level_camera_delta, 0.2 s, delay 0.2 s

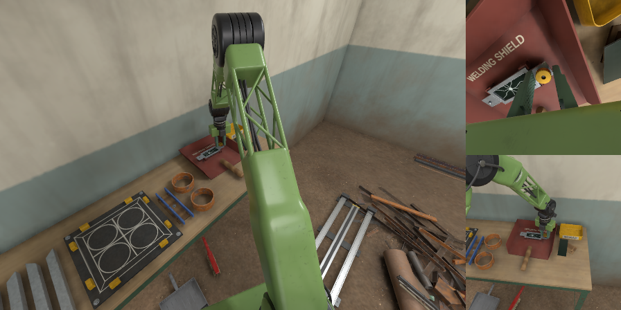R -70 676 904, 0 100 0, 91 0 42, 33. Base. Camera 1523, 0 64 77, 100 0 0

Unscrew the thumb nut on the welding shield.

R500500500500500500488 B500500500
